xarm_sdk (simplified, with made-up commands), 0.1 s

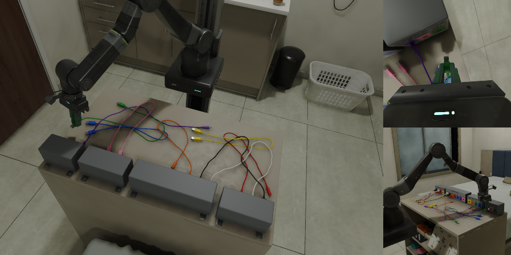R 638 -320 922, 16 -5 -99, -29 -96 0, 14. Base. Camera 1232 287 1739, -66 -15 -74, -30 95 7
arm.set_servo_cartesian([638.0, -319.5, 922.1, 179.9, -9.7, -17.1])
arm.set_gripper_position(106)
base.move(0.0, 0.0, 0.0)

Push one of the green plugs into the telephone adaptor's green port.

arm.set_servo_cartesian([675.5, -329.4, 913.8, 180.3, -10.0, -3.2])
arm.set_gripper_position(3)
